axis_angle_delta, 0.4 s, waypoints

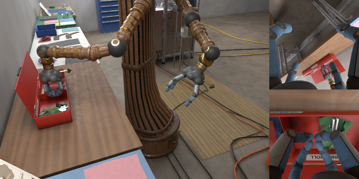R -323 -786 945, -1 0 -100, 4 -100 0, 14, tips 0 -17 175, 15 0 174, 0 17 174, -16 0 174. L 406 -547 990, -44 -40 -81, 69 -72 -2, 160, tips 0 89 179, 90 0 179, 0 -90 179, -90 0 179. Base. Camera 643 -1505 1599, -41 76 -51, 89 46 -3

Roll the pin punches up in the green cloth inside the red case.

right position: -0.9 1.0 -1.6; rotation: 0.47 -0.88 0.02 0.6; thumb: 0.0 -0.1 0.3; index: 0.2 0.0 0.2; middle: 0.0 0.0 0.3; ring: 0.0 0.0 0.3
left position: 0.0 0.0 0.0; gripper: 15.9; thumb: 0.0 0.0 0.0; index: 0.1 0.0 -0.1; middle: 0.0 0.1 0.0; ring: 0.0 0.0 -0.1
base: 0.0 0.0 0.0
